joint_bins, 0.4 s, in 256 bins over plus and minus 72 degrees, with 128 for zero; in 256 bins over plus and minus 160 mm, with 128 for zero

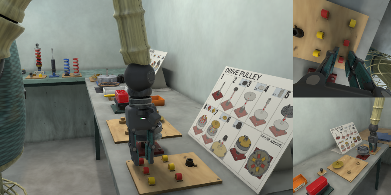R joints 151 7 -10 140 -35 -12 127, 464 -331 841, -2 -9 -100, -97 25 0, 29. Torso joints 561. Camera 122 -948 1186, 49 84 -23, 87 -50 0

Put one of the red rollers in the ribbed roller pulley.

128 128 128 128 128 128 128 19 128
